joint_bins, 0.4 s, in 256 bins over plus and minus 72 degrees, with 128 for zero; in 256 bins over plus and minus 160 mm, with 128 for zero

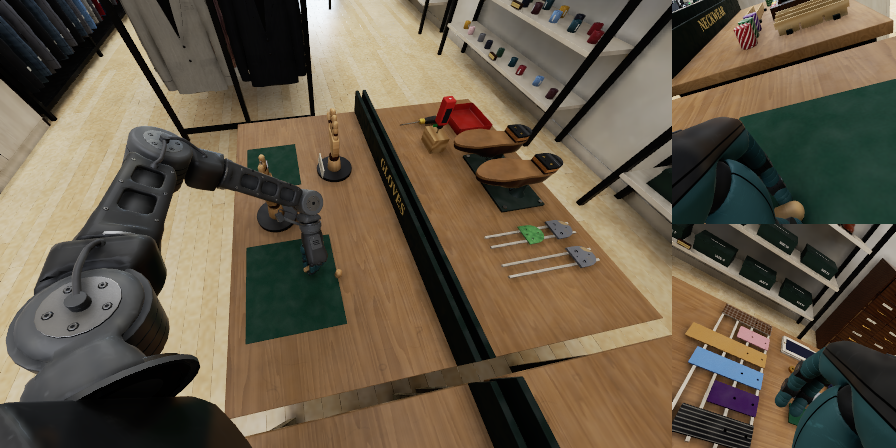R joints 36 106 -28 131 -110 78 -103, 422 -458 1103, 0 1 -100, 76 -65 0, 56, tips 15 11 124, 24 82 125, 6 82 125, -10 41 66. L joints 72 74 -113 94 126 -62 -95, 326 372 764, -25 4 -97, 16 99 0, 5, tips 15 -33 124, 16 -60 125, 6 -45 63, -10 -42 56. Torso joints 350. Base. Head 53 56. Camera 203 57 1502, 34 45 -83, 80 -60 0

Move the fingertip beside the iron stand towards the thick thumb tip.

128 128 128 128 128 128 128 148 128 128 128 128 128 128 128 128 128 128 128 128 127 127 128 127 128 129 127 2 128 128 128 128 128 128 128 128 128 128 128 128 128 128 128 128 128 128
